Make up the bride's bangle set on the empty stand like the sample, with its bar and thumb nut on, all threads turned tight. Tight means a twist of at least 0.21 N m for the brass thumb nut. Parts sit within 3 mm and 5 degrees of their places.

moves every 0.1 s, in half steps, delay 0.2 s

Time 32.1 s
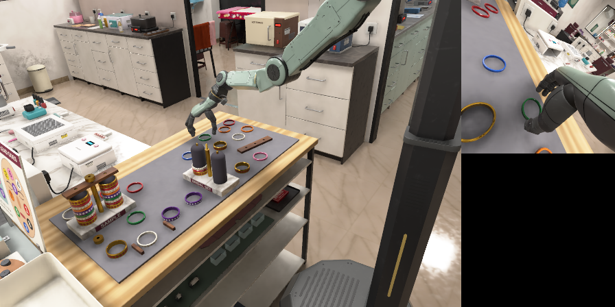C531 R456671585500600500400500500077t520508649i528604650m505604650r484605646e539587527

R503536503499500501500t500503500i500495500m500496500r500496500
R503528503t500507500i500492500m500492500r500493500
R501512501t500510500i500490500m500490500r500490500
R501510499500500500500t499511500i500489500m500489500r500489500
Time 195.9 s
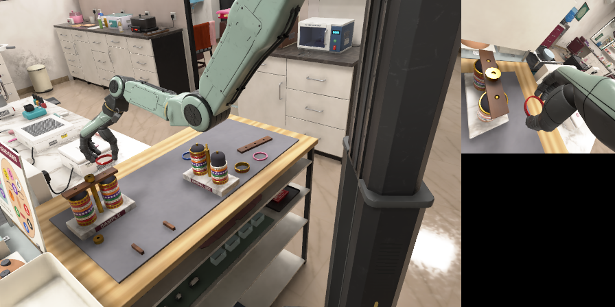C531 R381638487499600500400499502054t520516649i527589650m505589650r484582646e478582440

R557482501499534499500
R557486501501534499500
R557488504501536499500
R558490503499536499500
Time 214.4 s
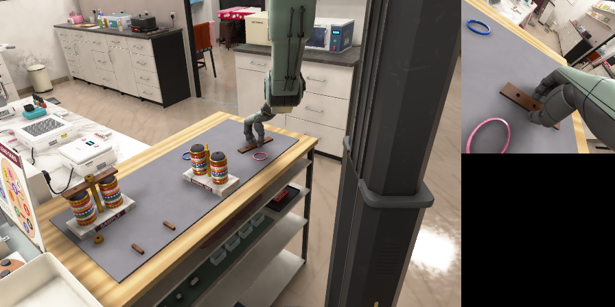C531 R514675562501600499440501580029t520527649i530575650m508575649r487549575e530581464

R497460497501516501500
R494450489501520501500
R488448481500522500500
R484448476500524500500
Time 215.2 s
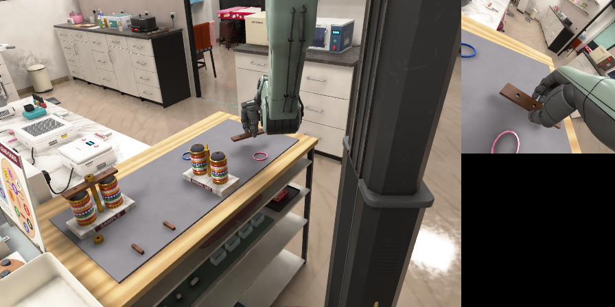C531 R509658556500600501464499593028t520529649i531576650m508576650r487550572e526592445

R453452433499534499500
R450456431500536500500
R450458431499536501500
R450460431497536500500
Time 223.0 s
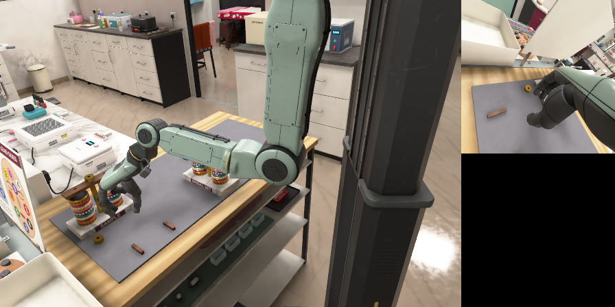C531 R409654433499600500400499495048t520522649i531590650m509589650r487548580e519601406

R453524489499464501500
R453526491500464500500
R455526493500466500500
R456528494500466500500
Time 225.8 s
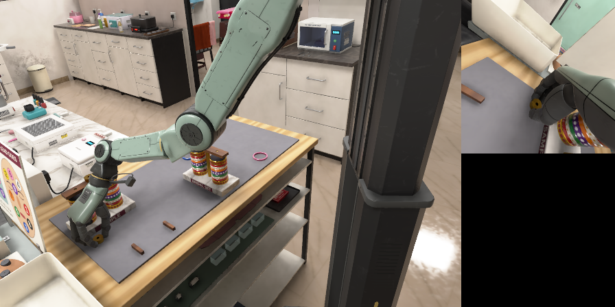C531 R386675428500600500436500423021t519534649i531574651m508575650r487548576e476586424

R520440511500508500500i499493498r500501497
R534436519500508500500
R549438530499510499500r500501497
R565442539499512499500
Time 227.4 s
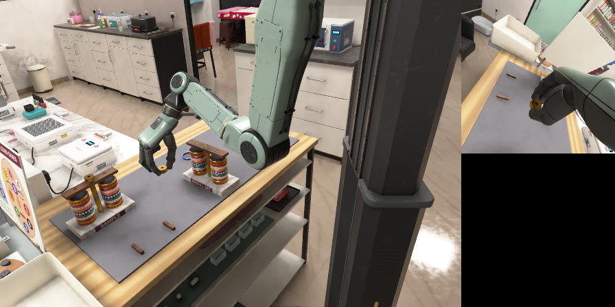C531 R438637465499600500416499445021t520534649i531574650m509575650r487552567e513599420

R572470582501512499500
R570474583501510499500
R567486583500510497500
R562502578500512497500
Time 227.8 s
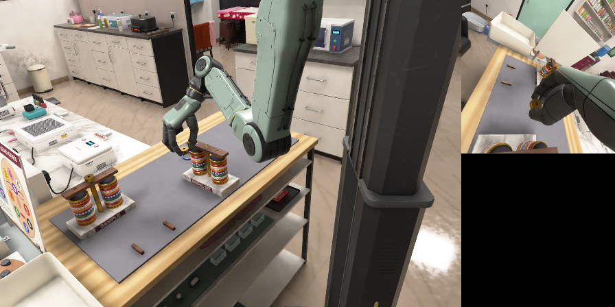C531 R454630481499600500411498454021t520534649i531574650m509575650r487552567e515598426

R550516561501510499500
R528524535501508499500
R510524512
R503512503
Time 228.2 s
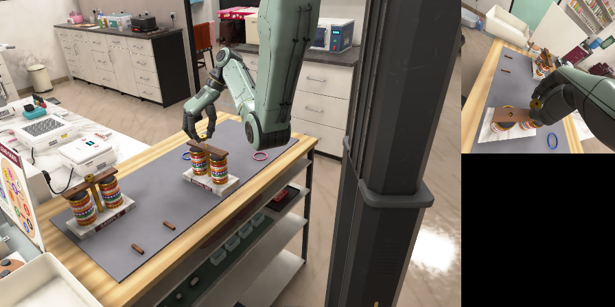C531 R467630497499600499408499461021t520534649i531574650m509575650r487552567e516596434

hold
hold
hold
R499504501
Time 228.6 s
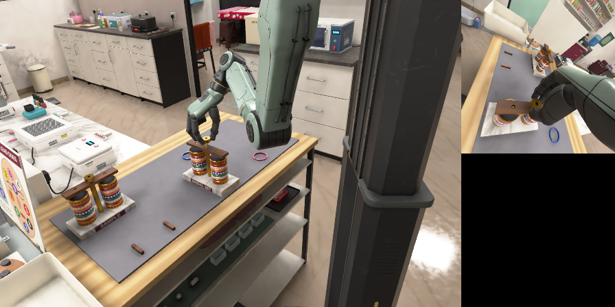C531 R469633499499600500407499462021t520534649i531574650m508575650r487552567e517596435

R496506502
R496506502499500501500
R499504501
R501506501
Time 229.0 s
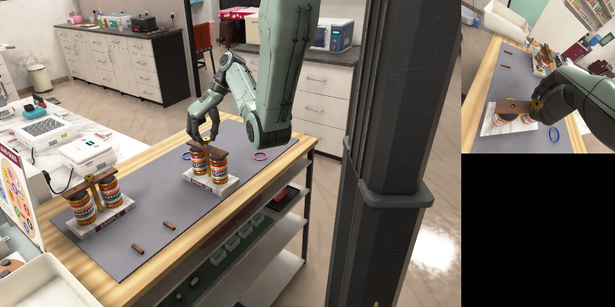C531 R468634499500600500407499462021t520534649i531574650m509575650r487552567e517596435

R501508499
R501510499
R500512500
hold
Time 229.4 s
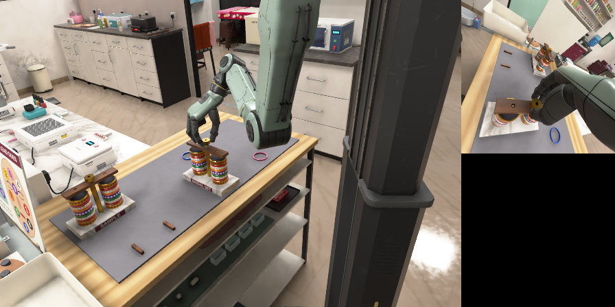C531 R468636499499600499407499462021t520534649i531574650m509575650r487552567e517596435

hold
hold
R499504501501504499500t502514497i498492497m499493497
R499506501503508497500t503517496i498490497m499492497
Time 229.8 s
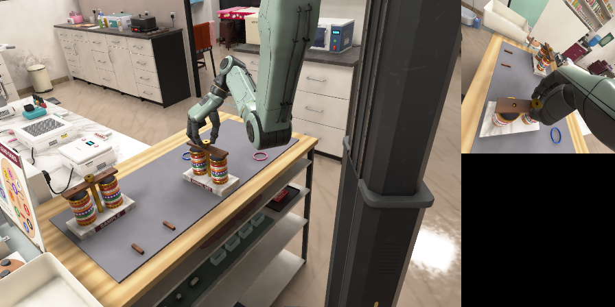C531 R468637499499600499407499462021t520534649i531574650m508574650r487552567e517596435

R500504500503510497500
R500504500501518499500
R499506501500542500500
R500504500500564500500
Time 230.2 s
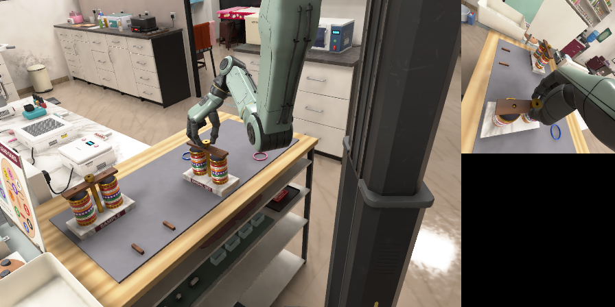C531 R468637499500600501405500468021t521534649i531574650m508574649r487552567e517596433

R500504500500574500500
R500504500500576500500
R500504500501576501500t501518495
R500504500503574500500
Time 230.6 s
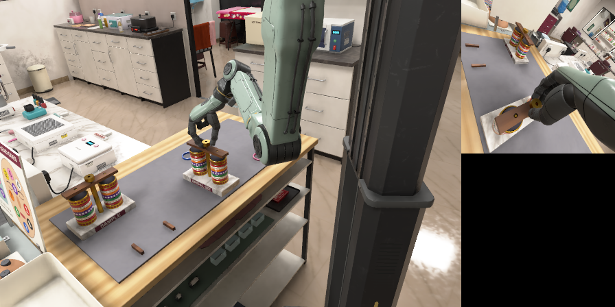C531 R468637499500600500401500515021t521534649i531574650m508573649r487552567e520599422

R500504500501570499500
R499504501500566500500
R499504501501562501500
R499504499503560500500
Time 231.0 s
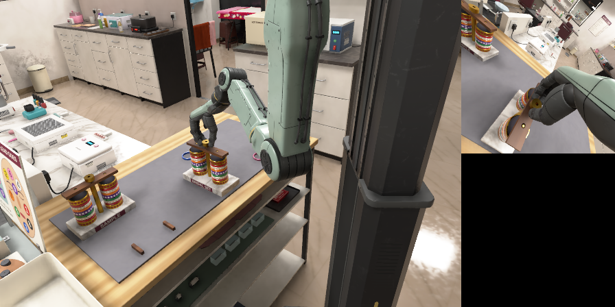C531 R468637499501600500423501564021t520534649i531573650m508573649r487552567e524601408

R499504499501560499500
R499504501500560500500
R499504501500558500500
R497504500500560500500
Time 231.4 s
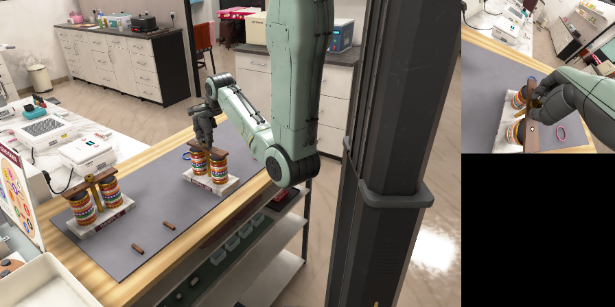C531 R468637499500600500459500591020t519533649i531573650m508573649r487552567e526601402

R497504500500562500500
R499504501500564500500
R499504501499568499500
R497504500499574499500
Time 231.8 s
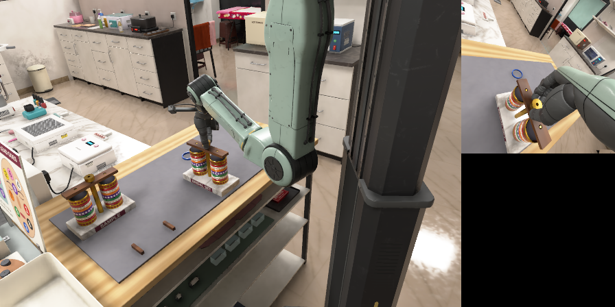C531 R468637499500600500504500600020t519533649i531572650m508573649r487552567e525601404

R497504500500576497500
R497504500499574499500
R497504500500562500500
R496504502499546499500
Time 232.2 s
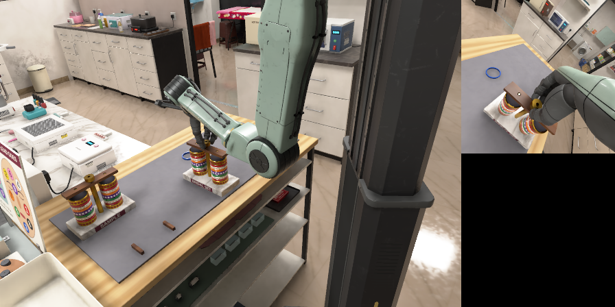C531 R468637499500600500555500583020t518534649i531572650m508574649r487552567e517600412

R497502503499526499500
hold
Rt506518496
hold
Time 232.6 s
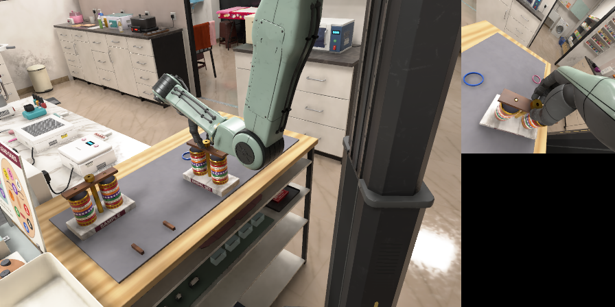C531 R468637499500600500577500564020t518534649i531572650m508574650r487552567e509598419

R497504500t505515497i499494498m500494498
R497504500500494500500t501506499i500498499m500498499
R496504502500486500500t499500500i499500500m500501500
R496506502499462501500t499499500i500501500
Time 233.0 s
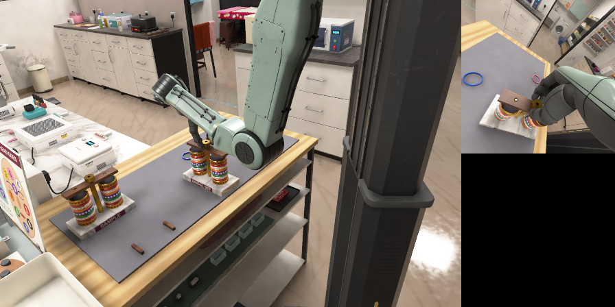C531 R468637499500600500576500565020t519534649i531573650m508574650r487552567e509598419

R497504500499434501500
R500502497501422501500t499499500i500501500m500501500
R501498499501422501500t499497500i500502500m500502500
R501498499501426501500t500495499i500508500m500506500r500499503
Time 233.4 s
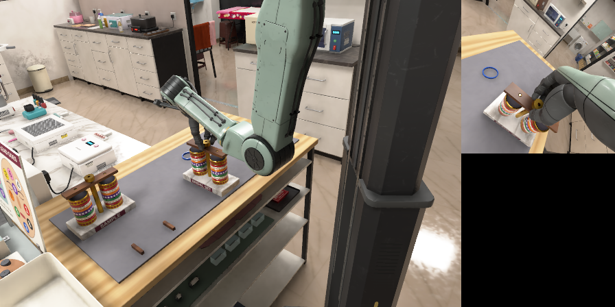C531 R468638500500600499549501587024t518532649i531574650m508576650r487552567e514600414

R499500499501432501500t501497500m500506500r500499506
R499500501501436501500t501500500i500505500m500504500r500499506
R500500500501440501500t501502500r500499506
R501500499501442501500r500498505
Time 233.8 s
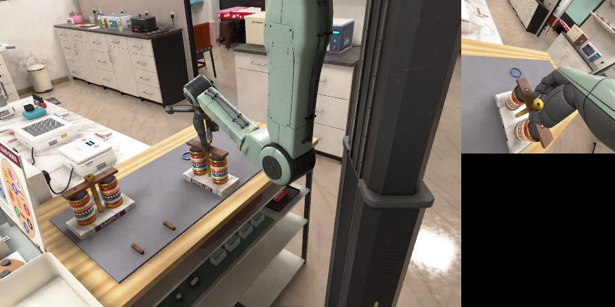C531 R468638499501600499497501600034t518528649i531581650m508582650r487551571e524601405

R501500499501444501500r500498505
R500498500501444501500
R499498501500442500500r500499502
R500500503500442500500
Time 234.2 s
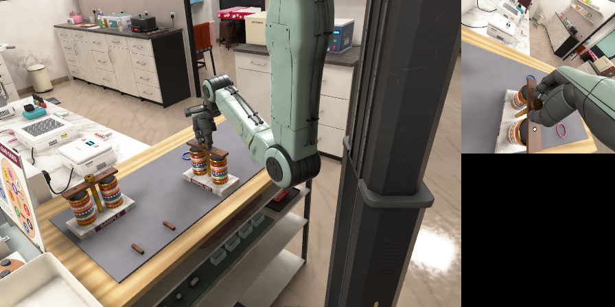C531 R468638499501600500454500589033t519530649i531582650m508582650r487549578e526601401

R501500501499440501500r500500501
R501502499497438500500
R500500500500434500500
R500500500500428500500
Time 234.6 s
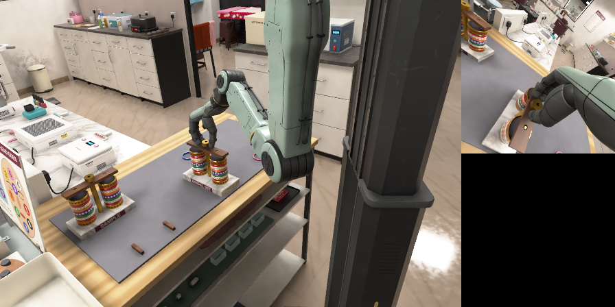C531 R468638499500600500420500560033t519530649i531582650m508582650r487548580e524601406

R501500501499424499500
R501500501499422499500
R500500500499420499500
R500500500499422499500
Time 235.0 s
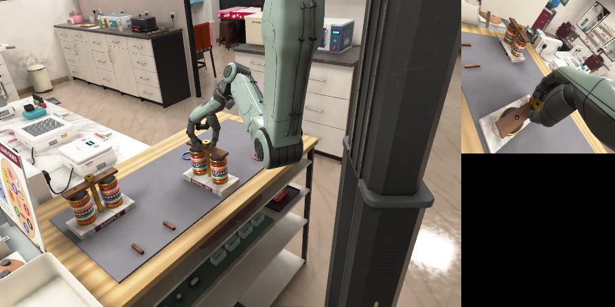C531 R468638499500600501400500508033t519530649i531582650m508582650r487549580e521600418

R500500500499434499500
R500500500499452499500
R500500500499474499500
hold
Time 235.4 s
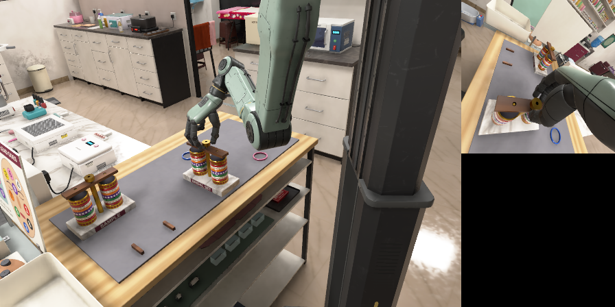C531 R468638499500600501410500456033t519530649i531582650m508582650r487549580e517596434

hold
hold
hold
R501498499499502499500t500504500i500497500m500497500
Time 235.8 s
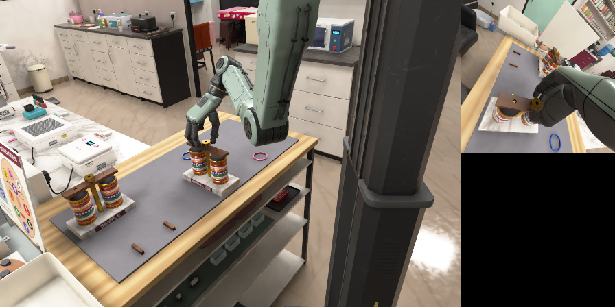C531 R468638499500600501413500450033t519530649i531582650m508582650r487549580e515594438

R503498497499506499500t500506500i500495500m500493500
R501498499499512499500t500506500i500495500m500490500
R501498499500518500500t500505500i500495500m500495500
R499500499500540500500t500500499i500494500m500496500
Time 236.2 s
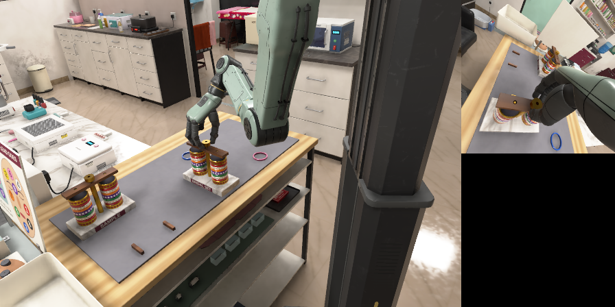C531 R468638499501600500412500453025t519534649i531578650m508578650r487549580e515595437

R499500499500564500500t501506498i500497499m500498499r500500499
R501500499500572500500t502513496i499496498m500496497r500500496
R501500499501574501500t503519495i499495497m500494497
R500500500501576501500t504517496i499494498r500500496
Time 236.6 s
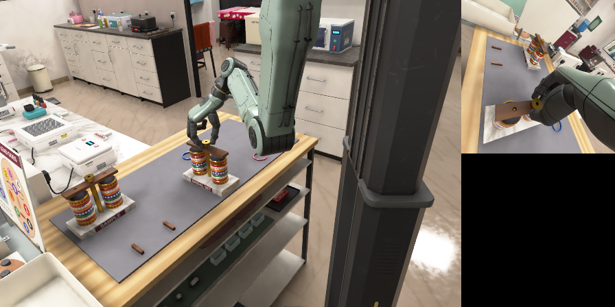C531 R468637499501600499401501487022t518534649i531575650m508574650r487549579e518597429

R499498499501574501500r500500497
R497498497501572501500r500500497
R497498497503570500500i498493498r500500497
R497498500501564499500r500501497
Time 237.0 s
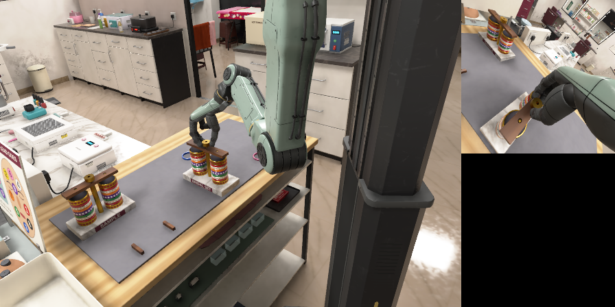C531 R468638499500600499409501542020t518536648i531576650m508574649r487549574e522600414

R497498500500560500500
R497498500501560501500t504515496r500501497
R497498500503560500500
R497498500501558499500
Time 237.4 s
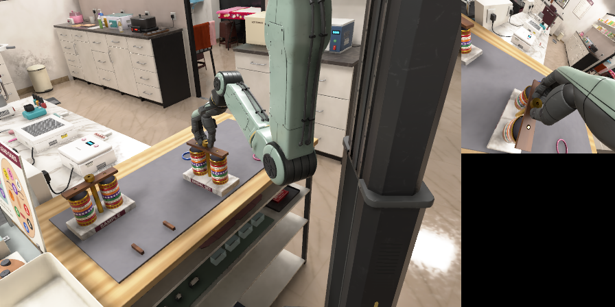C531 R468638499500600498439501580020t518536648i530576650m508574650r487550571e525601404

R497498500501558499500r500501498
R497498500501558499500
R497498500500560500500
R496498502500564500500
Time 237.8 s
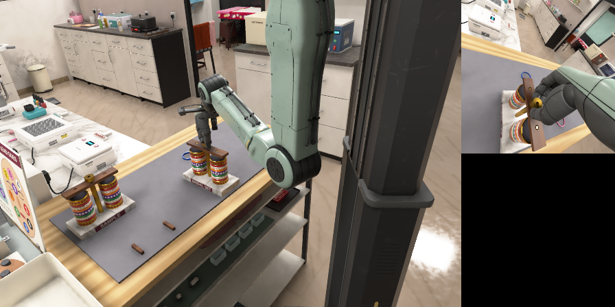C531 R469638499500600499480501598020t519536648i530576650m508574650r487550568e526601401

R496498502501568499500
R496498502501570499500
R496498502500572500500
R497498503499574499500
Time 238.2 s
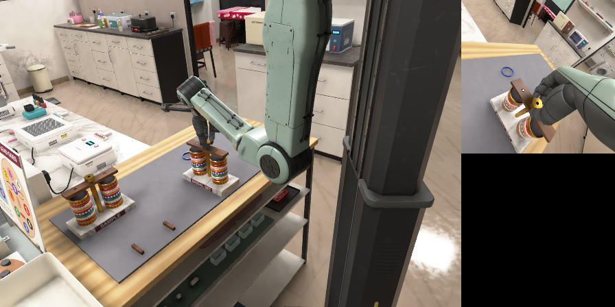C531 R468638499499600500529500596020t519536648i530576650m508574650r487551567e523601406

R497498503499574499500
R497498503499560499500
R497498503499542499500
R497496503500524500500
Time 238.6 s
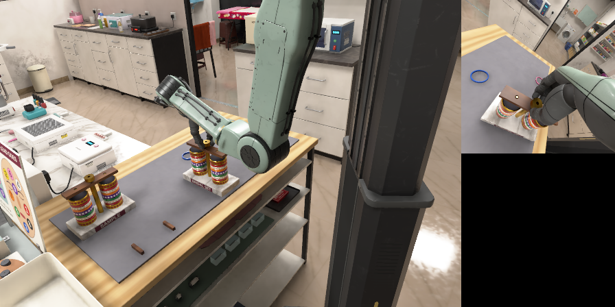C531 R468638499499600501574500567020t518536648i530576650m508574650r487551567e512599416

hold
hold
R499496504499494499500t504512497i500494498m500496498r500501500
R497496506498484496500t501504499i500498499m500498499
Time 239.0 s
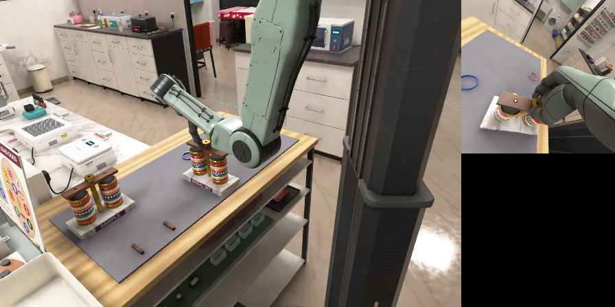C531 R468638499499600501583500555020t518536648i530576650m508574650r487551567e507598420

R497496506500460497500t499500500i500501500m500501500r500499500
R497496506500436500500t499500500r500499500
R499498504500424500500t501500500i500502500m500501500
R499498501501424501500t501500499i500502500
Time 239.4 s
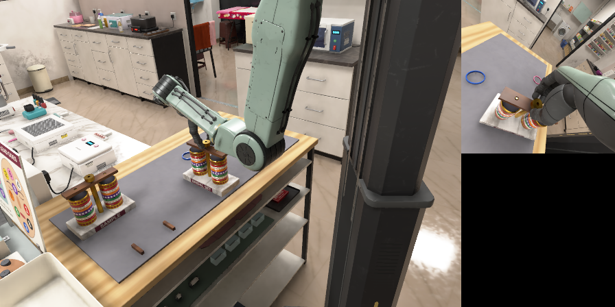C531 R468637499501600500569500572023t518534649i531577650m508575650r487551567e509599418

R500500500501426501500t500499499i500504500m500503499
R501500499500428500500t500497499i500504500m500507499r500499503
R501500499500432500500i500502500m500506500r500499506
R503500500501436501500i500501500r500499506
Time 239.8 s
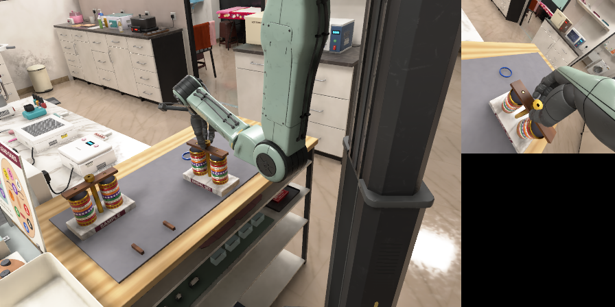C531 R468637500501600500519500598028t519531649i531580650m508577649r487550568e521601408

R503500500501440501500r500499507
R501502499500442500500t500501500r500499506
R500500500499442501500r500499505
R500500500499442501500r500500503
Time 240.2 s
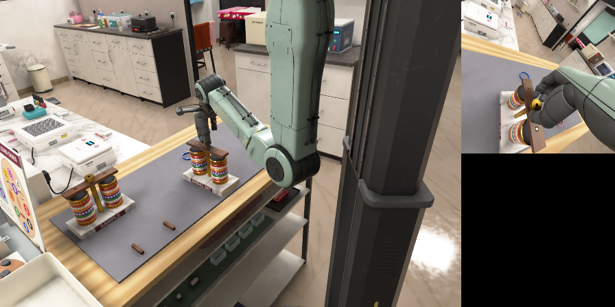C531 R468637499501600500471500596033t519530648i531582650m508582649r487549576e526601402

R500500500501444501500
R500500500501442501500
R500500500500438500500
R500502500499436499500
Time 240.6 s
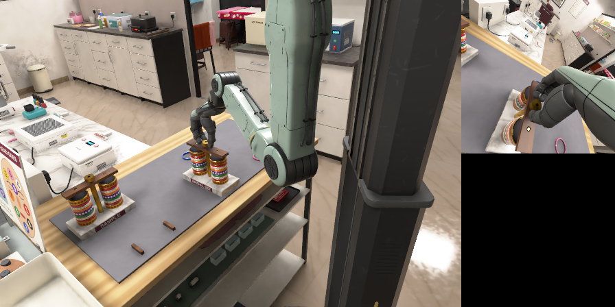C531 R468637499500600501433499574033t519530648i531582650m508582649r487548580e525601403

R500502503499432499500
R501500501497426500500
R500500500497424500500
R500500500500424500500
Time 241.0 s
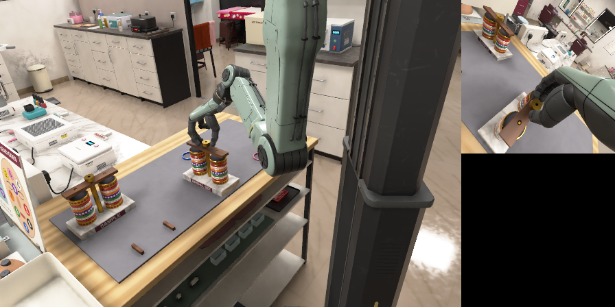C531 R468637499500600501405500532033t519530648i531582650m508582649r487548580e522600412

R500500500499426499500
R500500500499428499500
R500500500499438499500
R501500499499454499500
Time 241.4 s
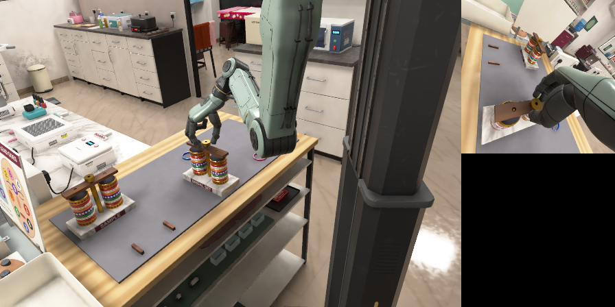C531 R468637500499600501403499476033t519530648i531582650m508582649r487548580e519598428

R501500499499476499500
hold
hold
R499500499499500499500
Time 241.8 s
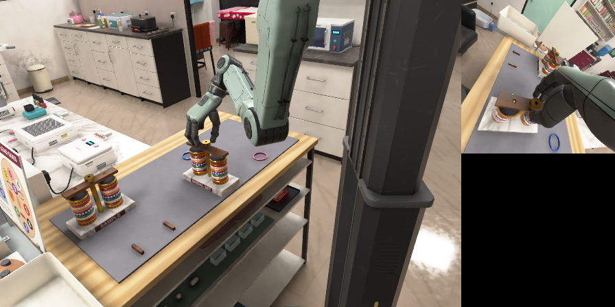C531 R468637500499600501414499450033t519530648i531582650m508582649r487548580e516595437

R500500500
Rm500499500
R500500500500504500500t500503500i500496500m500496500
R500502497499506499500t500507500i500493500m500492500
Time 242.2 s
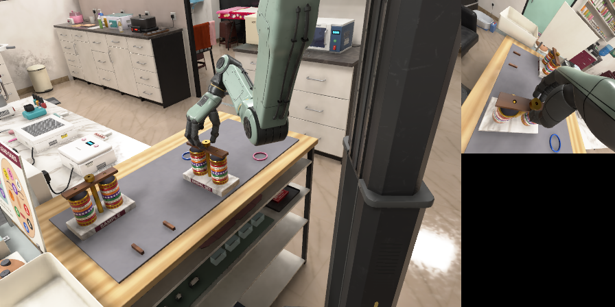C531 R468637499500600500414500450033t519530648i531582650m508582649r487548580e515594438

R500502497499510499500t500510500i500491500m500494500
R500500497500516500500t500498500i500496500m500496500
R500500497501538499500t501501500i500500499m501500500
R499502499501562499500t502507498i499498499m500497499r500500498
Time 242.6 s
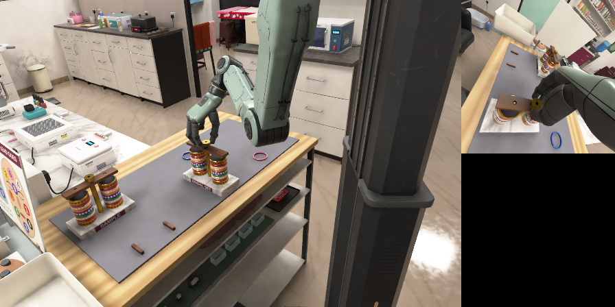C531 R468637499500600499411500455023t518534649i531576650m508576650r487548580e516595437

R500500500500572500500t502514497i499496499m500495498r500500496
R501500499501574501500t502516496i499494499m499494498
R500500500501574501500i499493498m500494498r500500496
R500500500501574501500t503515496i499492498r500500497
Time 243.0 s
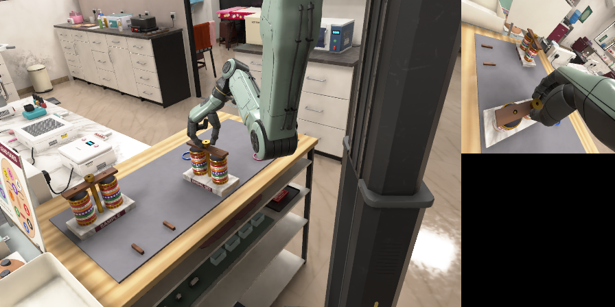C531 R468638499501600499400501499021t518535648i531576650m508574649r487549577e519598426

R499500499501572501500m500494498r500500497
R499498499501570499500r500501497
R497498500501566499500
R497500500503562500500r500501497
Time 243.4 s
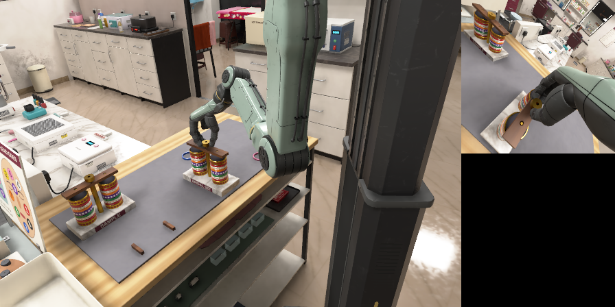C531 R468638499500600499415500552020t518535648i531575650m508574649r487549573e523601410

R499500499503558500500
R497498500500558500500r500501497
R497498500500558500500
R497500500501558499500
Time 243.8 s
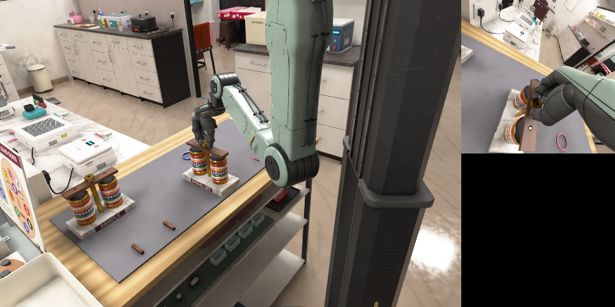C531 R468638499500600499448500585020t518535648i531575650m508574649r487550570e526601402

R497500500501558499500t504515496r499501499
R497498500500560500500
R497498500500564500500
R496500502499568499500
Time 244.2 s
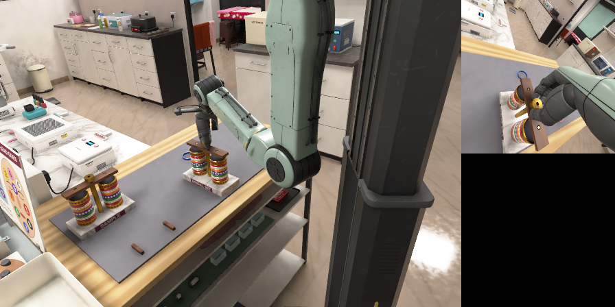C531 R468638499499600500490500599020t518535648i531575650m508574649r486551568e526601402

R496500502499570499500
R497498500499572499500
R497498503499574499500
R497500503499574499500
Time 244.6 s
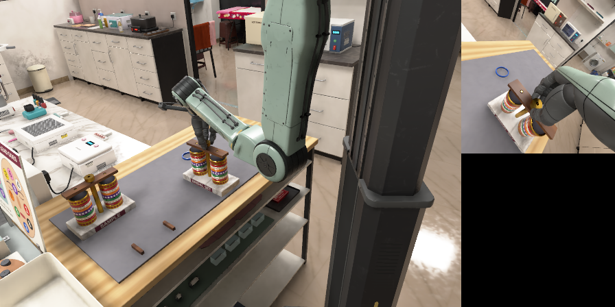C531 R468638499499600500540500592020t518535648i531575650m508574649r486551567e521601408

R496498502499562499500
R496498502499544499500
R497498503499524499500
hold
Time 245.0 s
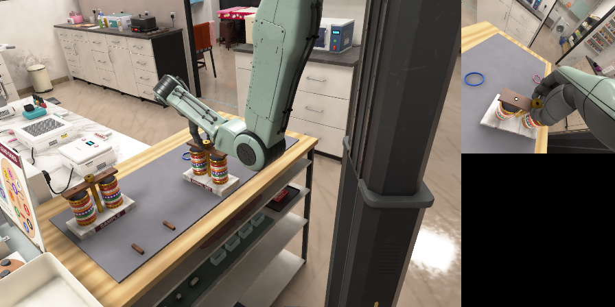C531 R468638499499600501579500562020t518535648i531575650m508574649r486551567e510599418

hold
R497498503499494499500t504512497i499494498m500495498
R496498504499484499500t502504499i499498499m500498499
R496498504499460499500t499500500i500501500m500501500
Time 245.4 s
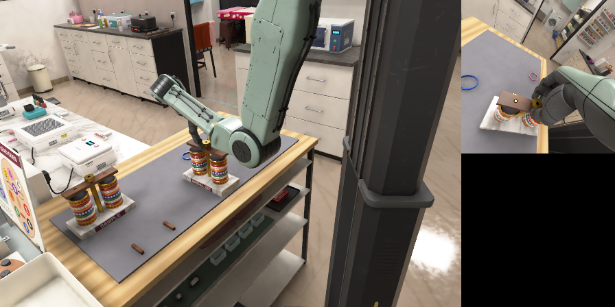C531 R468638499500600501583500556020t518535648i531575650m508574649r486551567e507598420

R497498503499436499500t500499500
R497498503500426500500i500501500m500501500
R499498501501424501500t501499500i500501500m500501500
R499500499501426501500t500498500i500503500m500502500
